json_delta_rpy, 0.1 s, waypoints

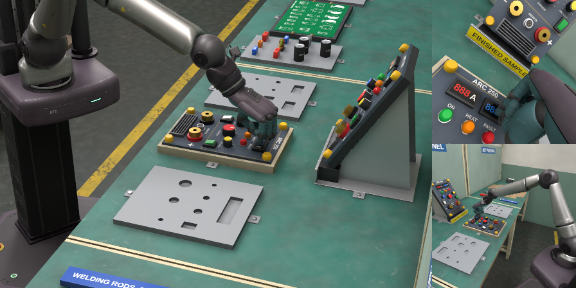R 642 265 47, 3 2 -100, 80 60 3, 0, tips 21 44 80, 18 45 124, 6 44 74, -10 40 66, -22 39 59. Base. Camera 1744 -600 870, -71 48 -51, 56 83 0

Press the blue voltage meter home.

{"arm": {"position": {"x": -7.8, "y": -4.4, "z": -26.0}, "rotation": {"roll": -0.7, "pitch": 1.3, "yaw": -0.1}, "thumb": {"thumb_x": -0.6, "thumb_y": -0.1, "thumb_z": -0.4}, "index": {"index_x": -0.6, "index_y": 3.6, "index_z": 1.2}, "middle": {"middle_x": 0.0, "middle_y": 0.0, "middle_z": -0.1}, "ring": {"ring_x": 0.0, "ring_y": -0.7, "ring_z": -0.2}, "little": {"little_x": 0.0, "little_y": 0.0, "little_z": -0.1}}, "base": {"forward": -0.5, "left": 0.6, "turn_left": 0.0}}
